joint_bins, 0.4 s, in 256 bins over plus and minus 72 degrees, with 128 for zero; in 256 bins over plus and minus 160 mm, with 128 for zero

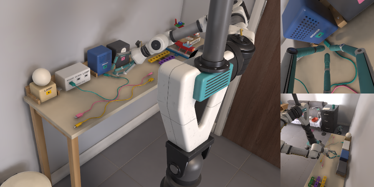R joints 102 62 -130 93 -77 9 -13, 680 -245 45, 62 39 -68, -57 -36 -73, 15, tips 0 -14 199, 12 6 199, -12 7 200. Torso joints 282. Base. Camera -318 578 831, 56 -59 -58, -68 -73 8

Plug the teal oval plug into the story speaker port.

122 121 131 122 116 126 143 22 128 128 128 128 128 128 128 128 128 131 128 128 128
